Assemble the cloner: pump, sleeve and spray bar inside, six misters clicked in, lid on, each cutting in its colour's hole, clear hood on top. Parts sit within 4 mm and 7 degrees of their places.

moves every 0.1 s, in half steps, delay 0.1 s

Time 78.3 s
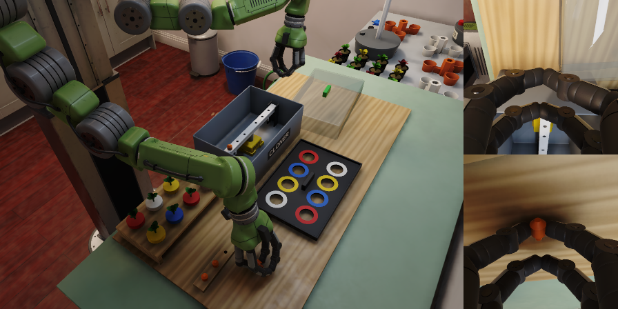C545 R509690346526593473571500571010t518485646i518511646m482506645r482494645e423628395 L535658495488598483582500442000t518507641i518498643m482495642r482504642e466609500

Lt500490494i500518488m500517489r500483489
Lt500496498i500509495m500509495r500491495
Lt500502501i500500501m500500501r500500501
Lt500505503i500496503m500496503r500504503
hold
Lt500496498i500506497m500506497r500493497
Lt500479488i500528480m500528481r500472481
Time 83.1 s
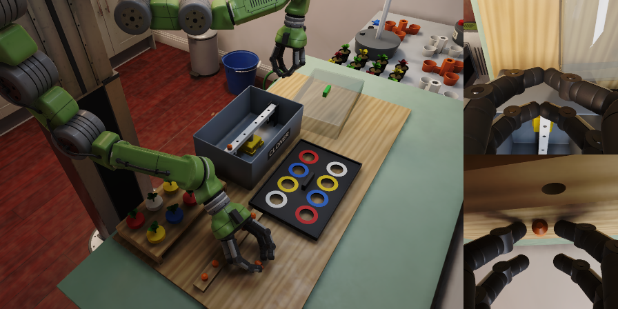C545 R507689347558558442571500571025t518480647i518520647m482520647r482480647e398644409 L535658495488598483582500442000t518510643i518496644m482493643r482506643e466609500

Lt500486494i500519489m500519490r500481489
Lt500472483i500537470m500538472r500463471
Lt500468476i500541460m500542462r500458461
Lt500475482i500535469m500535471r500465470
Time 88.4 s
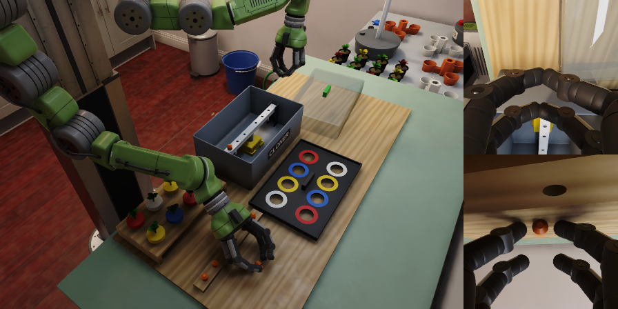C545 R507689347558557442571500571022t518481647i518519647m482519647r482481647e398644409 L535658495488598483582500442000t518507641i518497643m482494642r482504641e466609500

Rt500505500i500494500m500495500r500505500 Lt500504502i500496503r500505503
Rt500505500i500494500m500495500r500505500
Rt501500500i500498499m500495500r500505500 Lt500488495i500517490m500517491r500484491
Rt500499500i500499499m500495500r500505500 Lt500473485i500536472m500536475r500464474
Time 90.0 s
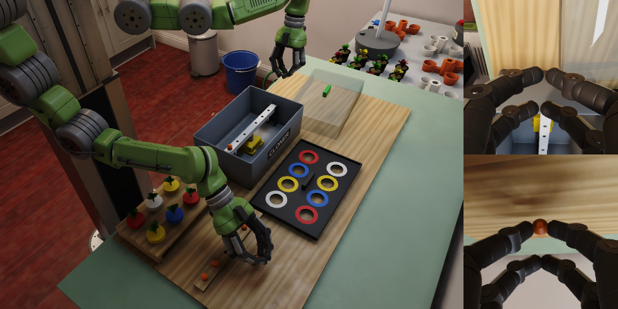C545 R507683347551572453568500574011t518487646i518513647m482506646r482494646e403640406 L535658495488598483582500442000t518509642i518497644m482493643r482506643e466609500

R497482500522484529500t500509497i500487495m500490496r500510496 Lt500475482i500536468m500536470r500464470
R497484500521482527500t500510496i500486494m500489495r500511495 Lt500481487i500530477m500529479r500472479
R496486501519478526500i500484493m500488494r500512494 Lt500488493i500522485m500521487r500479487
R494486503516474526500 Lt500495497i500514492m500512493r500488493
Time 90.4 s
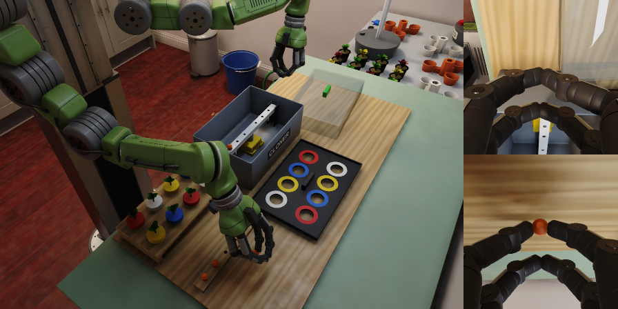C545 R507680348539587471559501581010t518487647i518513647m482506645r482494645e413634399 L535658495488598483582500442000t518506641i518497644m482495642r482504642e466609500

R493490504514470523500t500509497i500487495m500490496r500510496 Lt500501500i500505498m500503499r500497499
R491492505511470520500t500508497i500488496m500492497r500508497 Lt500505502i500496502m500496502r500505502
R491492505508468517500t500504498i500493497m500496498r500504498 Lt500504502m500496502r500504502
R491494508507464516500m500496498r500504498
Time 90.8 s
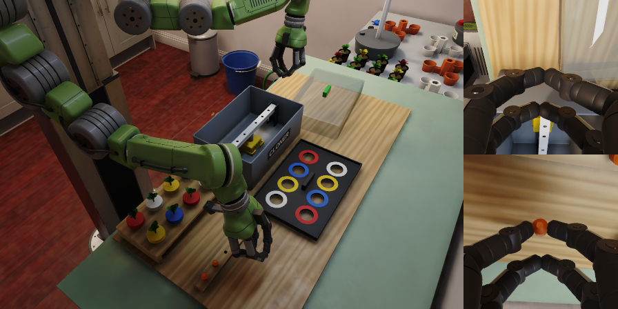C545 R505679349528595487541500591010t518487647i518513647m482506646r482494646e420627394 L535658495488598483582500442000t518510642i518496644m482493643r482506643e466609500

R490498510504462513500 Lt500488494i500517490m500517491r500483491
R488498508503462511500t500505498 Lt500473484i500536472m500536474r500464474
R488498508501462510500 Lt500468477i500541460m500542463r500458462
R488496508500462508500 Lt500474482i500536469m500536471r500464470
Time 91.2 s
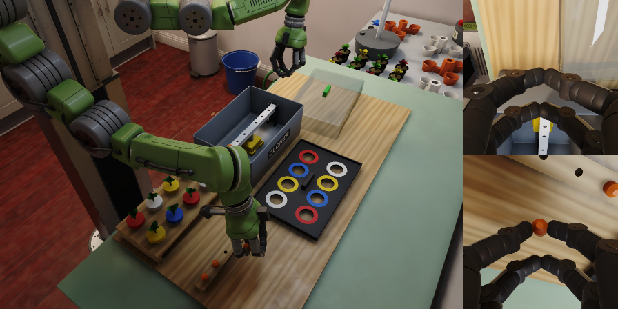C545 R504678351520598497515500599011t518486646i518513646m482506646r482494646e423623391 L535658495488598483582500442000t518507642i518498643m482495642r482504642e466609500

R490500510500462508500 Lt500481488i500529478m500528480r500472479
R490500510500462508500 Lt500488493i500522486m500521487r500479487
R490498510500462508500 Lt500494496i500513492m500512493r500488493
R490498510497462508500 Lt500501500i500504499m500503499r500496499
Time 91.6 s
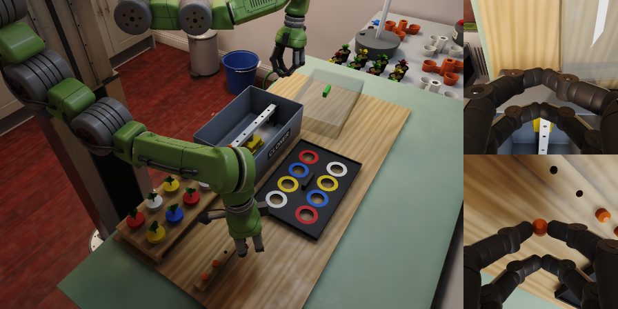C545 R502678353514599502488500599011t518486646i518513646m482506646r482494646e425621390 L535658495488598483582500442000t518506641i518497643m482495642r482504642e466609500

R488498511497462508500 Lt500505503i500496503m500496503r500504503
R488498511497462508500 Lt500504502r500504502
R488500511497462508500
R490500512497462508500 Lt500487494i500517489m500517490r500483490
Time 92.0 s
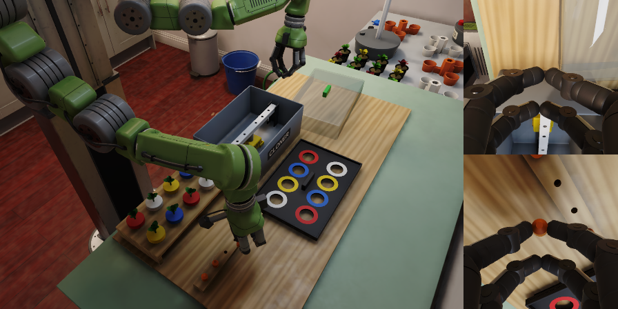C545 R500678355508600503461500592011t518486646i518513646m482506646r482494646e427619390 L535658495488598483582500442001t518511644i518494645m482491644r482508644e466609500

R488498511496464507500 Lt500473485i500536472m500536474r500464474
R490498510494464506500 Lt500468477i500541460m500542462r500458462
R488500511496462507500 Lt500474482i500536468m500536470r500465470
R488498511494462506500 Lt500481487i500529477m500529479r500472479
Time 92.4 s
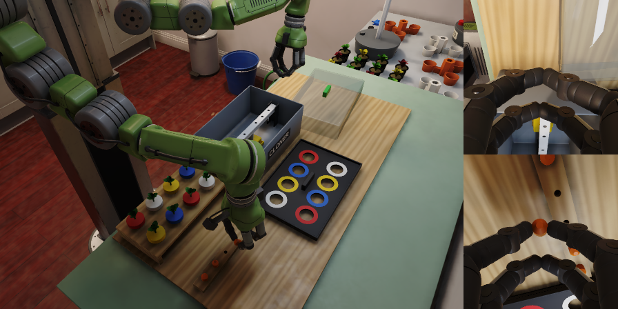C545 R498678358502600501438500578011t518486646i518513646m482506646r482494646e427618391 L535658495488598483582500442000t518506642i518497643m482495642r482504642e466609500

R488498511494462506500 Lt500488492i500522485m500521486r500480487
R488498511494462506500i499493498 Lt500494496i500513492m500512493r500488493
R488498511494462506500 Lt500501500i500504499m500504499r500497499
R488500511493462504500 Lt500505503i500496503m500496503r500505503
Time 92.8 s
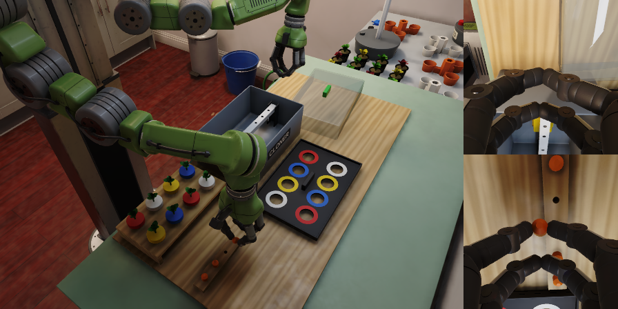C545 R496678360498600497418500558011t518486646i518513646m482506646r482494646e427617394 L535658495488598483582500442000t518507641i518497643m482494642r482504642e466609500

R488500511491462503500 Lt500504502m500496502
R488500511491462503500
R488498511491462503500 Lt500487494i500517489m500517490r500483490
R488498511491464503500 Lt500473484i500536472m500536474r500464473
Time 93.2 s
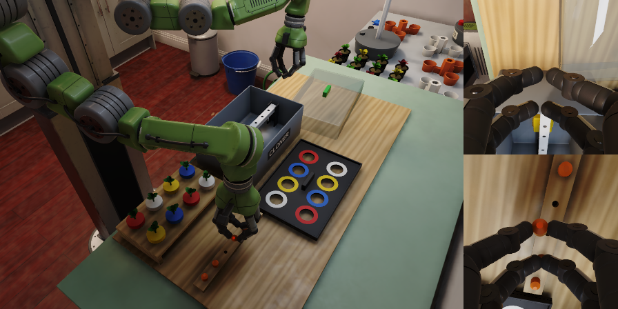C545 R494678362497599490406500533011t518486646i518513647m482506646r482494646e424619397 L535658495488598483582500442002t518512644i518494646m482490644r482509645e466609500

R487500512493464501500 Lt500468476i500541459m500542462r500458461
R488500511493462501500 Lt500474482i500536468m500535471r500464470
R487500510492462500500i499493497 Lt500481488i500529478m500528480r500472480
R487502510492462500500i499493497 Lt500488492i500522485m500520487r500479486
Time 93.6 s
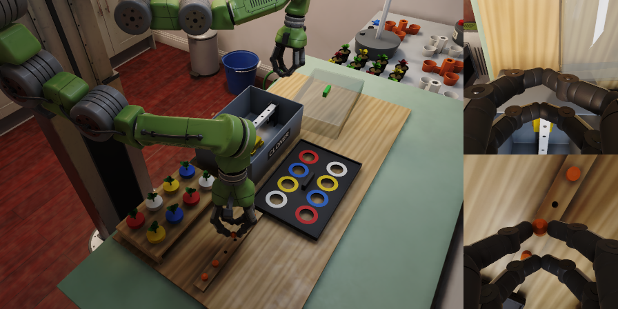C545 R493678364499599484400500506011t518486646i518513647m482506646r482494646e420621401 L535658495488598483582500442000t518506641i518497643m482495641r482504641e466609500

R488504508490462498500i499493497 Lt500494496i500513492m500512493r500488493
R491504508490462498500i499493497 Lt500501500i500504498m500503499r500496499
R491508508490462498500i499493497 Lt500505503i500496503m500495503r500504503
R491508505489464497500i499493498 Li500496503m500496503
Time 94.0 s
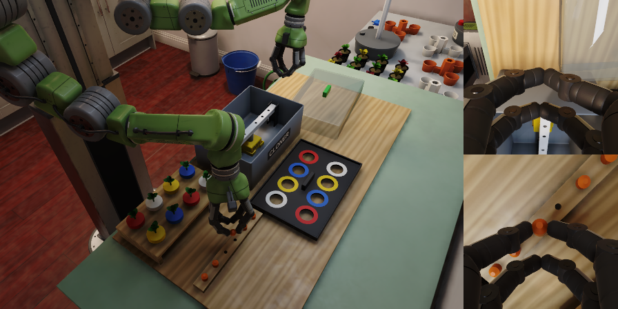C545 R491679366505597478402500478011t518486646i518513646m482506646r482494646e414624404 L535658495488598483582500442000t518509641i518497643m482494642r482505642e466609500

R490512504490464496500i499493498
R493514504489464494500i499493498 Lt500487494i500517490m500518491r500483491
R496516501489464494500i498493497 Lt500472484i500536472m500536474r500464474
R496516501490466493500i498493497 Lt500468476i500541459m500542461r500458461
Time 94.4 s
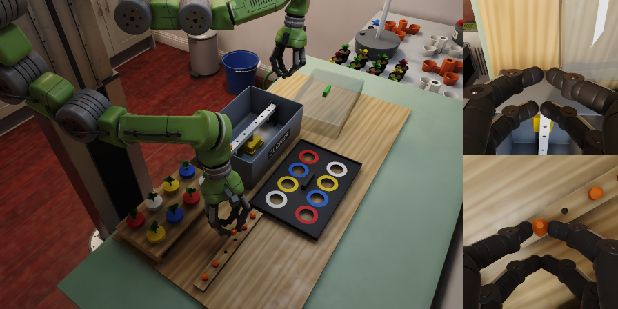C545 R490681367514595473412500453011t518486646i518513647m482506646r482494646e407628407 L535658495488598483582500442000t518509643i518497644m482493643r482505643e466609500

R494514500492468491500i498493497 Lt500474481i500536468m500536469r500464469
R494512500494476494500i498493497 Lt500481487i500529477m500529479r500472478
R496506498497488497500i498493498 Lt500488492i500522485m500521486r500480486
R499502499499496499500i498493498 Lt500494496i500513492m500512493r500488493
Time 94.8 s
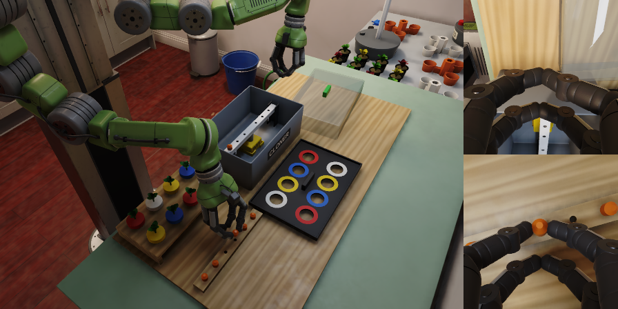C545 R490685367525593471424500435011t518486646i518513646m482506646r482494646e401631409 L535658495488598483582500442000t519506641i518497643m482495642r482504642e466609500

Ri498493498 Lt500500499i500504499m500503499r500496499
Ri498493497 Lt500505502i500496503m500495503r500504503
Ri498493497
Ri498493497 Lt500502502
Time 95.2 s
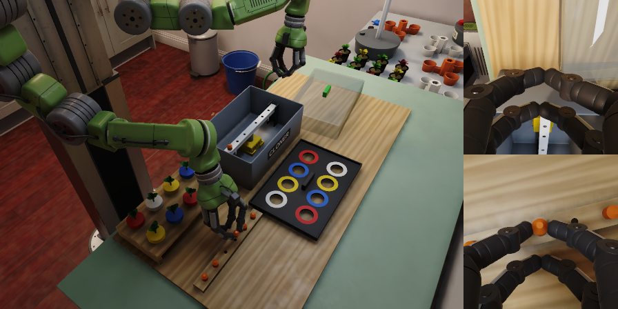C545 R490685367526592471425500433011t518486646i518513647m482506646r482494646e400631409 L535658495488598483582500442000t519510642i518496644m482492643r482506643e466609500

Ri498493497 Lt500486494i500519488m500520489r500481489
Ri498493497 Lt500471483i500537470m500538472r500463471
Ri498493498 Lt500468476i500541459m500542461r500459461
R497500500i498493498 Lt500475482i500535469m500535471r500465471
